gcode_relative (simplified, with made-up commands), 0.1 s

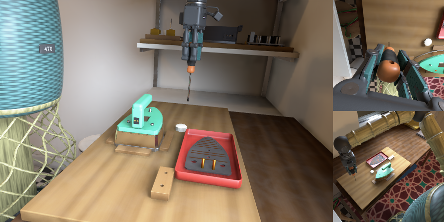R 621 193 223, -1 0 -100, -11 -99 1, 30. Camera 798 -593 280, -29 90 -31, 94 32 5

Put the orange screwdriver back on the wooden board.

G91 G1 X0.9 Y18.2 Z-5.0 A0.1 B0.2 C4.8 S20.9
